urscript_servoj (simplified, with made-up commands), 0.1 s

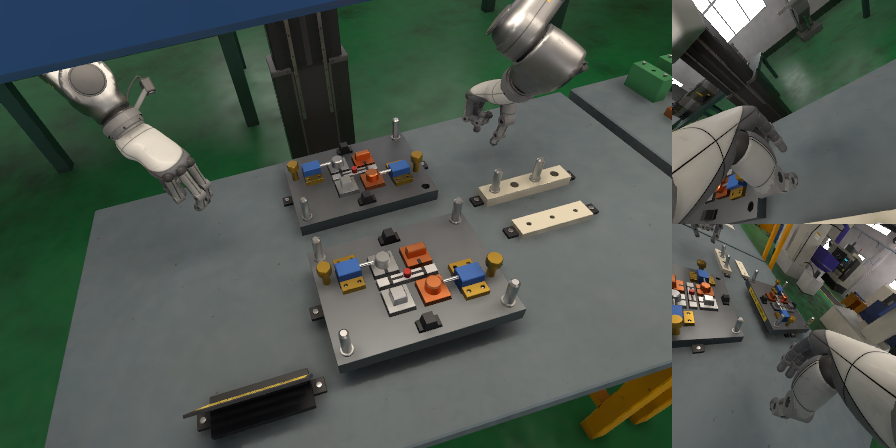R joints 64 89 -115 123 -3 -12 80, 472 -336 155, 0 0 -100, 77 63 0, 40, tips 14 23 134, 26 79 135, 7 79 135, -11 43 71. L joints 73 58 -100 105 118 -71 -120, 459 270 108, -1 -1 -100, 98 22 -1, 21, tips 14 -24 134, 16 -77 135, 7 -47 80, -11 -44 71. Torso joints 870. Base. Camera 1077 -161 643, -67 9 -74, 26 96 -11
right: servoj([1.1160, 1.5558, -1.9991, 2.1394, -0.0591, -0.2058, 1.3925])
right: rq_move(158)
right: set_thumb([0.014, 0.023, 0.134])
right: set_index([0.026, 0.079, 0.135])
right: set_middle([0.007, 0.079, 0.135])
right: set_ring([-0.011, 0.043, 0.071])
left: servoj([1.2802, 1.0082, -1.7479, 1.8378, 2.0631, -1.2413, -2.0862])
left: rq_move(203)
left: set_thumb([0.014, -0.024, 0.134])
left: set_index([0.016, -0.077, 0.135])
left: set_middle([0.007, -0.047, 0.080])
left: set_ring([-0.011, -0.044, 0.071])
set_torso([0.870])
set_base([0.000, 0.000, 0.0000])

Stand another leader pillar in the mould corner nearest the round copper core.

right: servoj([1.0993, 1.5507, -1.9864, 2.1323, -0.0675, -0.2052, 1.3972])
right: rq_move(157)
right: set_thumb([0.014, 0.022, 0.133])
right: set_ring([-0.011, 0.043, 0.072])
left: servoj([1.2691, 0.9901, -1.7400, 1.6556, 2.0942, -1.3174, -2.2327])
left: rq_move(204)
left: set_index([0.016, -0.076, 0.135])
left: set_ring([-0.011, -0.044, 0.070])
set_torso([0.873])
set_base([0.000, 0.000, 0.0003])
